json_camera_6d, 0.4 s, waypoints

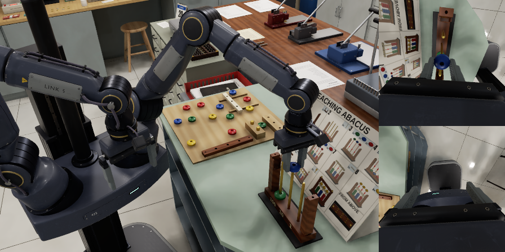R -141 116 863, 8 82 57, -77 41 -48, 110. L 292 109 965, 8 82 57, -94 25 -22, 34. Base. Camera 1613, -9 -82 -57
{"right": {"position": [-0.141, 0.116, 0.863], "rotation": [0.631, 0.397, -0.666, -0.771, 0.414, -0.484], "gripper": 0.110}, "left": {"position": [0.292, 0.109, 0.965], "rotation": [0.320, 0.517, -0.794, -0.944, 0.249, -0.218], "gripper": 0.034}, "base": [0.000, 0.000, 0.000]}

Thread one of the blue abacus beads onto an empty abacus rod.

{"right": {"position": [-0.141, 0.117, 0.863], "rotation": [0.631, 0.397, -0.667, -0.771, 0.414, -0.483], "gripper": 0.110}, "left": {"position": [0.295, 0.145, 0.990], "rotation": [0.320, 0.517, -0.794, -0.943, 0.249, -0.219], "gripper": 0.025}, "base": [0.000, 0.000, 0.000]}
